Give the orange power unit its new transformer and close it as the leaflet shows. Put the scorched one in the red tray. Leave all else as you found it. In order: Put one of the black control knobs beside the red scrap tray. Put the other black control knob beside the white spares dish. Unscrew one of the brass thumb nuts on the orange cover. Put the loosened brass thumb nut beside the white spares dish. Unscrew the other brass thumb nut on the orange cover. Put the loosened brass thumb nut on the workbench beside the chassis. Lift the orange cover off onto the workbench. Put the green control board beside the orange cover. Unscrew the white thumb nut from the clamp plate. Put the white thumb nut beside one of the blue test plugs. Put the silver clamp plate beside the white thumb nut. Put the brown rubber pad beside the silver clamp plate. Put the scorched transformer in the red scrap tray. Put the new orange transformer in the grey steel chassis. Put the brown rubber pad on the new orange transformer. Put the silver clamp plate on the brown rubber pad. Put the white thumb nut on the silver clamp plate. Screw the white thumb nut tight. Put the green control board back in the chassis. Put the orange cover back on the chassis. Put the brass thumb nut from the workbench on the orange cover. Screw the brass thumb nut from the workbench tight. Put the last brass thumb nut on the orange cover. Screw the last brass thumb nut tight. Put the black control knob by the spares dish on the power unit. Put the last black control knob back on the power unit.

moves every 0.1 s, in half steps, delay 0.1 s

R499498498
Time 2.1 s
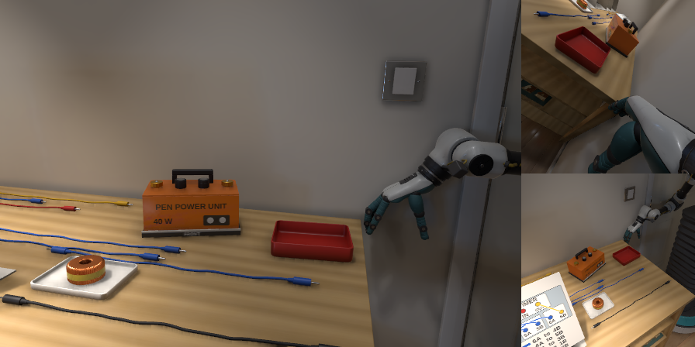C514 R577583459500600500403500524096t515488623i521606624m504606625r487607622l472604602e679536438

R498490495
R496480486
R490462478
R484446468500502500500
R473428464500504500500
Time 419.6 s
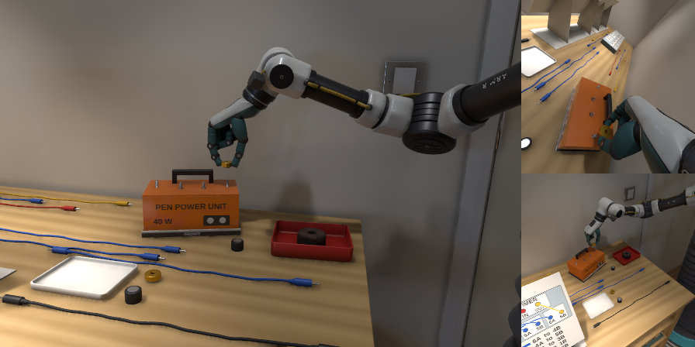C514 R481545459501600500403500524011t515529624i515564625m506545563r490542556l478541551e581520440

R502496498
hold
hold
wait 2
R504496497
hold
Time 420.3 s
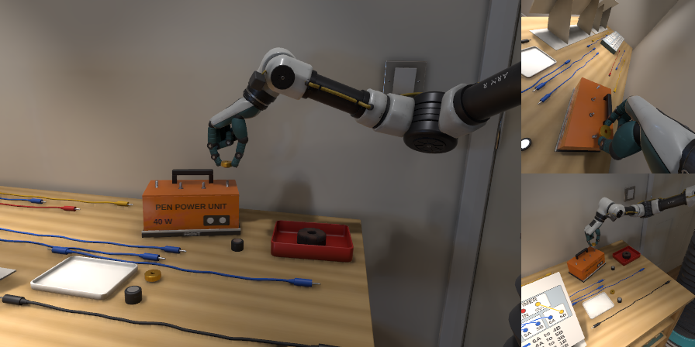C514 R481545459500600500403500524011t515529624i515564625m506545563r490542556l478541551e581520441

hold
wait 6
R504518499
R504538499
R504542497
R502530498
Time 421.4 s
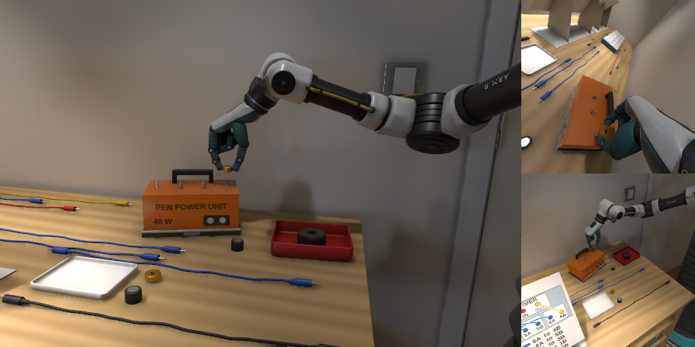C514 R482549460500600500403500524011t515529624i515564625m506545563r490542556l478541551e583521440

R502520498
R502516498t500512496r500501500
R502508498
R502502498
hold
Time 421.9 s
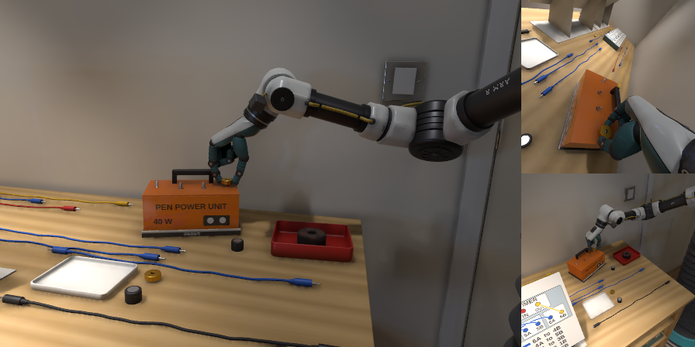C514 R482555459500600500403500524010t515529624i515565625m506545563r490543556l478541551e583524439

hold
R502496500500536498500t501514496i503486496
R502496498500570498500t501515496i503485496
R502496498500596500500
R504496497502604500500i501485495
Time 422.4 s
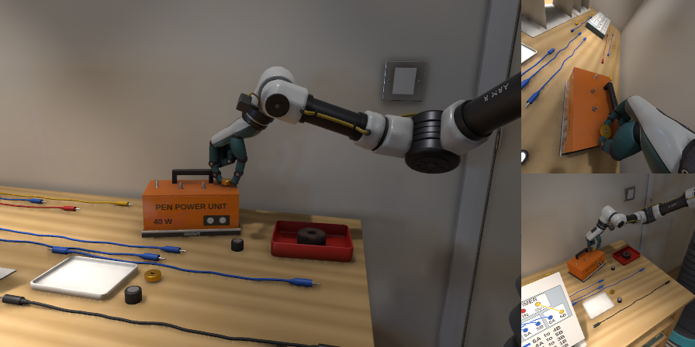C514 R482555459500600499414501551010t514530624i516565626m506545563r490543556l478541551e580529435

R504496497502608500500
R504496497502608498500
R504496497502608498500
R504496497502608498500
R504496497502608498500
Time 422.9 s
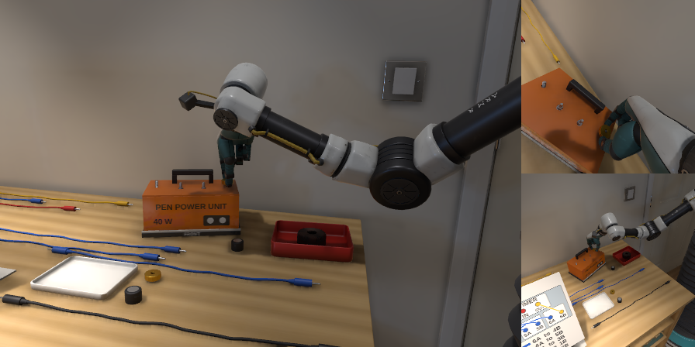C514 R482555459500600499487501599010t514530624i515565625m506545563r490543556l478541551e559539414

R504496497502604498500
R503494495502592498500
R503494495502576500500
R504496497502568500500
R506496497500548500500
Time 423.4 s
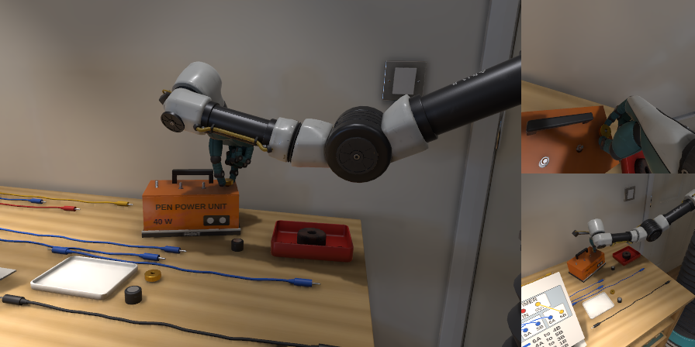C514 R482555459500600500560500580010t514530624i515565625m506545563r490543556l478541551e538525402

hold
hold
hold
Rt501510497i501490497
R504496497500492500500t500502500i500498500
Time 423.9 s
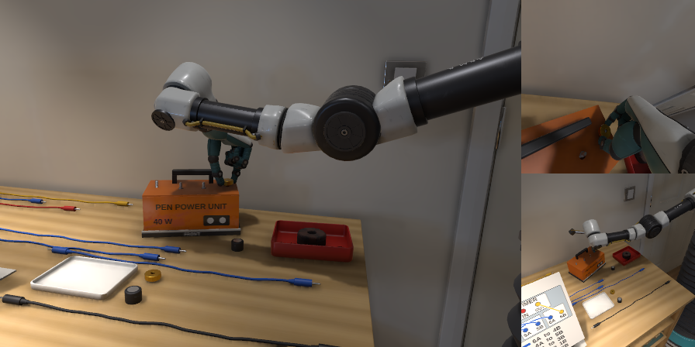C514 R482555459500600500572499570010t515530624i515565625m506545563r490543556l478541551e533516401

R504496497500470500500t500498500i500501500
R504496497498446500500t499497500i500502500
R506498499498426502500
R504496499498408502500
R504498499500396500500
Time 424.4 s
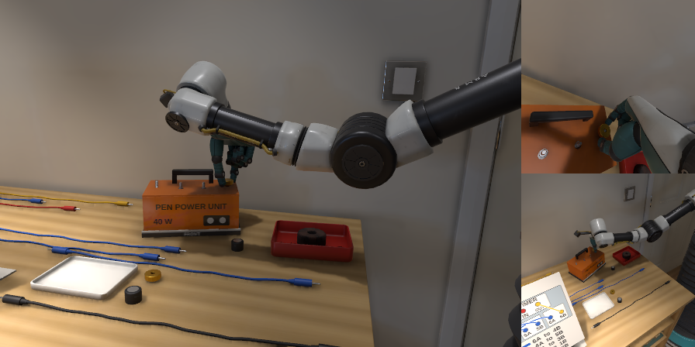C514 R482555459500600500541500591015t515527624i515568626m506545563r490543556l478541551e540527403

R502496500500394500500
R502496500500394500500
R504494497500394502500m500499504r500499502l500500502
R504496497500392502500t501499500m500498507r500498506l500499503
R502496498498394500500m500498505r500499505l501498506
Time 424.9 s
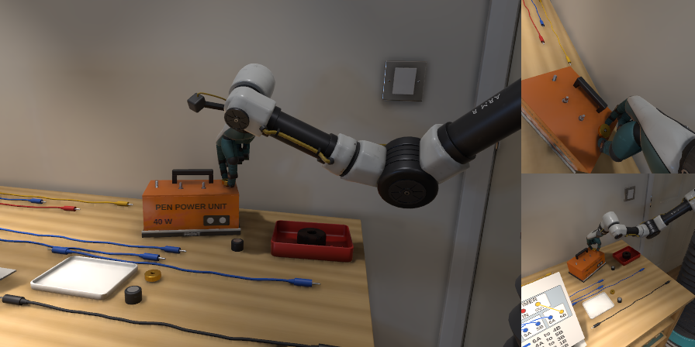C514 R482555459501600501455500589014t514527624i515568626m506544565r490542558l478541552e563539417

R502496498498392500500m500499504r500500504
R502494498498394500500r500500502l501499503
R502494498498396502500r500500502
R500494500496404503500m500501501r500499501l500500501
R500494500496416503500m500501501r500499501
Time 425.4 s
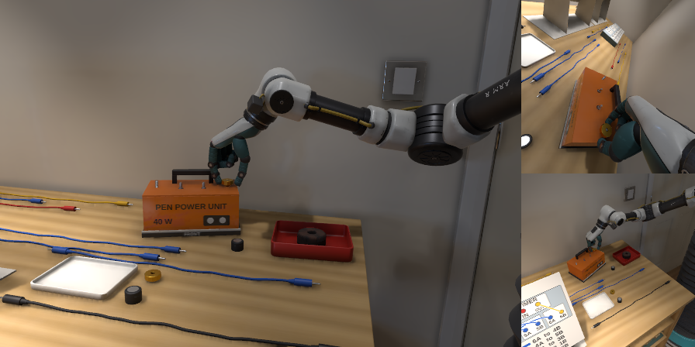C514 R482555459501600501402501521015t515526624i515569626m506542571r490541564l479539558e583526438

R498492500496444503500i500498499m500501501
R500494500498474502500m500501501
hold
Ri500501500m500500502r500500501
Rl500500501
